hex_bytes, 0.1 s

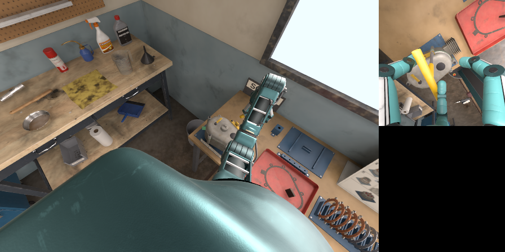R 311 603 426, 7 99 -10, -31 -8 -95, 68, tips 0 -55 153, 39 23 152, -24 14 149. Base. Camera 889, 0 85 52, 100 0 0

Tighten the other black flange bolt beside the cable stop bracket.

80F7E57FA81580D6B97DB80080080080D80C8017E280F801800800800
